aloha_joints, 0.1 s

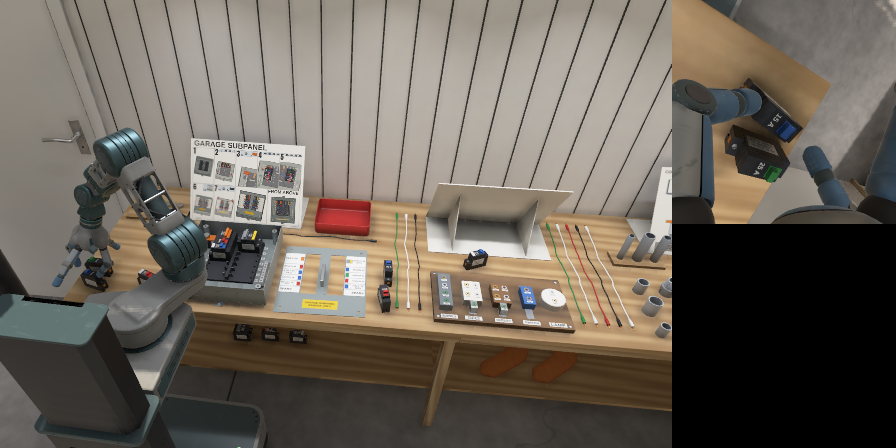R joints 28 -87 24 118 -22 30 -6, 294 294 886, -23 24 -94, 22 96 19, 61, tips 0 -40 157, 124 0 138, 0 40 157, -124 0 138. Torso joints 597. Base. Camera -621 -589 1939, 76 9 -65, 13 -99 1
[0.483, -1.525, 0.425, 2.061, -0.383, 0.526, -0.112, 0.38, 0.000, -0.040, 0.157, 0.124, 0.000, 0.138, 0.000, 0.040, 0.157, -0.124, 0.000, 0.138, 0.597, 0.000, 0.000, 0.000]

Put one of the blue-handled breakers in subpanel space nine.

[0.482, -1.525, 0.469, 2.069, -0.373, 0.473, -0.132, 0.38, 0.000, -0.039, 0.157, 0.124, 0.000, 0.138, 0.000, 0.039, 0.157, -0.123, 0.000, 0.139, 0.597, 0.000, 0.000, -0.001]
